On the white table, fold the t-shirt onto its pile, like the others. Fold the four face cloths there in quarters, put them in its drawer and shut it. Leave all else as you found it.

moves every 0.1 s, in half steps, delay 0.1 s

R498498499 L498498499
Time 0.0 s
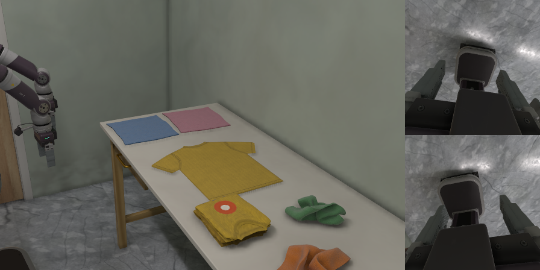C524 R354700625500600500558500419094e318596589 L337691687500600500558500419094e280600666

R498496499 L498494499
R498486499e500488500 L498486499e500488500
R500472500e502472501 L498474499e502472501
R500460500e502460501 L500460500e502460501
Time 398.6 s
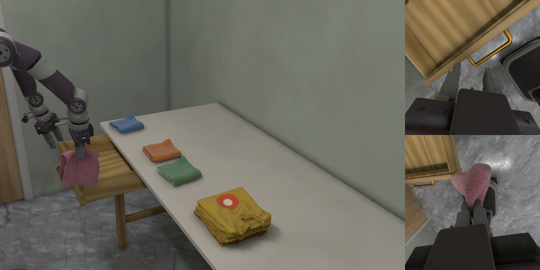C524 R398675589488597522548525416010e358572557 L352701669523596514473520406041e312583645

L509472530493470505500e496494507
L511476529491470504500e503498511
L513480530490472506500e507500513
L513480530491472504500
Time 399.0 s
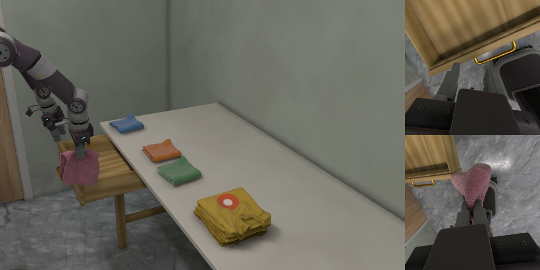C524 R398675589488597522548525416010e359571557 L354696675518598512491514401044e312582647

L514482528493472505500
L515484527493472505500
L514486528494472503500
L515488527495472502500
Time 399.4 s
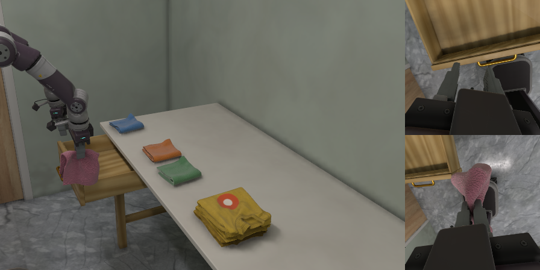C524 R398675589488597522548525416010e359571557 L358692682511599508514507401044e314583651

L515490527495474502500
L514492524496474503500
L514492524496474503500
L513492521496476503500
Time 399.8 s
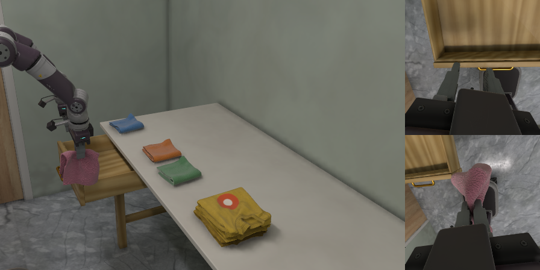C524 R398675589488597522548525416010e359571557 L361691687508599507533504406044e317585654

L513492521497478501500
L512494520497480501500
L511494517497480501500
L509496512497486501500
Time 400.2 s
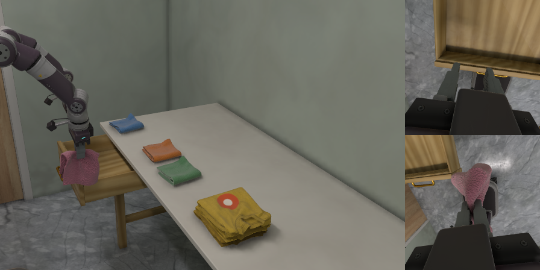C524 R398675589488597522548525416010e359571557 L364690691506600505546502411044e318587656

hold
hold
hold
hold
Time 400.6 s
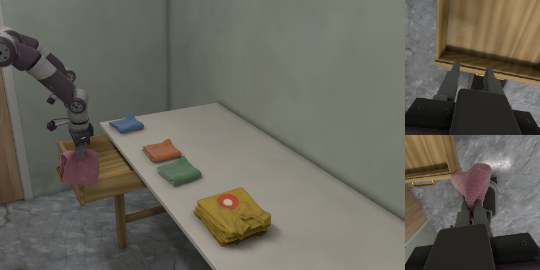C524 R398675589488597522548525416010e359571557 L365690693506600504550501413044e319588657

L498498499
B507501500
B519502500
B532503500
B543504500
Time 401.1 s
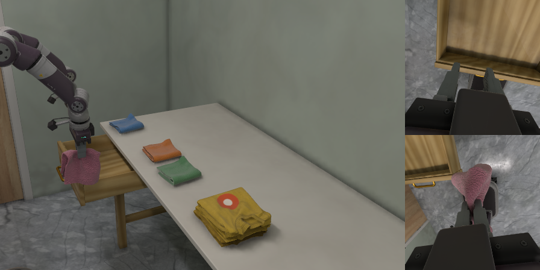C524 R401674592488597522548525416010e365571561 L368689695506600505550501413044e325588661

B552505500
B557505501
B560506501
B561506500
